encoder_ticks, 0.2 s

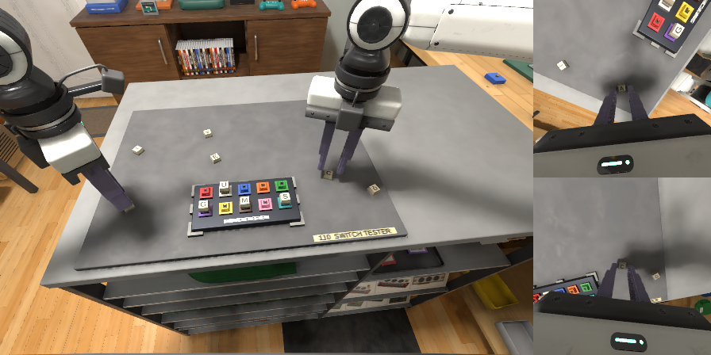R joints 102 33 -99 99 99 -86 81, 462 -128 50, 0 0 -100, -27 -96 0, 26. L joints 113 61 -110 121 100 -85 8, 384 264 52, 0 0 -100, -75 -66 0, 26. Torso joints 350. Base. Head 0 52. Camera 145 0 412, 62 0 -79, 0 -100 0
3206,2419,923,3169,3180,1069,2967,26,3338,2746,796,3421,3184,1080,2141,26,350,0,0,2048,2048,2639

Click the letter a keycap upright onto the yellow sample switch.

3205,2419,922,3169,3179,1070,2967,26,3334,2745,795,3421,3179,1082,2141,26,350,0,0,2048,2048,2639
